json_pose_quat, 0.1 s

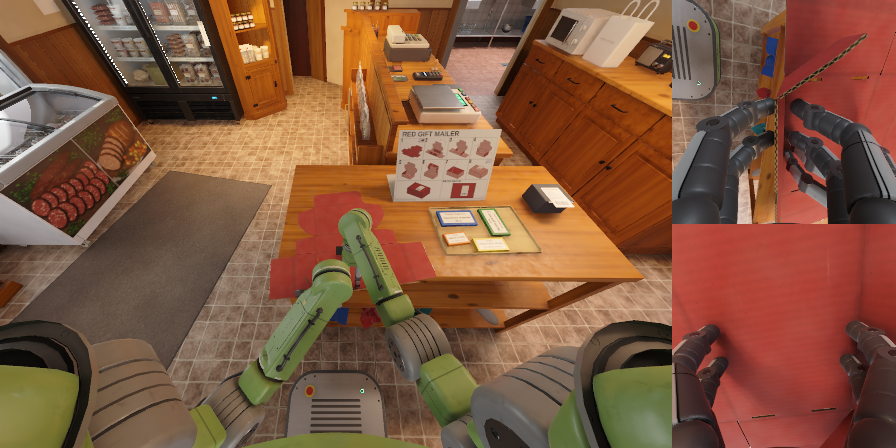R 478 -53 876, 0 0 -100, -100 0 0, 119, tips 18 -68 147, 18 67 147, -18 67 147, -18 -68 146. L 371 18 926, 29 4 -95, 94 14 30, 11, tips 18 13 146, 18 -14 147, -18 -14 147, -18 13 147. Base. Head 0 52. Camera 105 -1 1603, 62 0 -78, 0 -100 0
{"right": {"position": [0.478, -0.053, 0.876], "rotation": [0.000, -0.708, 0.706, 0.002], "gripper": 0.119, "thumb": [0.018, -0.068, 0.147], "index": [0.018, 0.067, 0.147], "middle": [-0.018, 0.067, 0.147], "ring": [-0.018, -0.068, 0.146]}, "left": {"position": [0.371, 0.018, 0.926], "rotation": [0.100, 0.647, 0.748, 0.112], "gripper": 0.011, "thumb": [0.018, 0.013, 0.146], "index": [0.018, -0.014, 0.147], "middle": [-0.018, -0.014, 0.147], "ring": [-0.018, 0.013, 0.147]}, "base": [0.000, 0.000, 0.000], "head": [0.000, 0.902]}

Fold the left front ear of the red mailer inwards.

{"right": {"position": [0.476, -0.053, 0.866], "rotation": [0.000, -0.704, 0.710, -0.002], "gripper": 0.104, "thumb": [0.018, -0.067, 0.147], "index": [0.018, 0.061, 0.148], "middle": [-0.018, 0.060, 0.149], "ring": [-0.018, -0.061, 0.149]}, "left": {"position": [0.373, 0.017, 0.925], "rotation": [0.096, 0.647, 0.748, 0.108], "gripper": 0.003, "thumb": [0.018, 0.009, 0.146], "index": [0.018, -0.009, 0.147], "middle": [-0.018, -0.009, 0.147], "ring": [-0.018, 0.007, 0.147]}}
